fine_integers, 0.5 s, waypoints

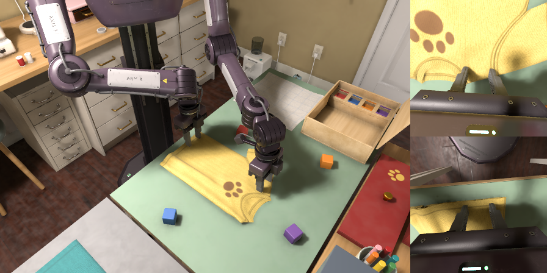R 292 88 17, 7 4 -100, -50 86 0, 40. L 544 235 17, 8 5 -100, -50 86 0, 40. Base. Camera 978 -103 759, -66 23 -72, 33 94 -1
29210,8812,1660,-7988,29528,275,4033,54383,23537,1701,-7979,29446,350,3990,0,0,0

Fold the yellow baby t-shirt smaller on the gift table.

29217,8745,1265,-8005,29522,283,4033,54376,23458,1339,-7977,29442,348,3989,-1,4,2
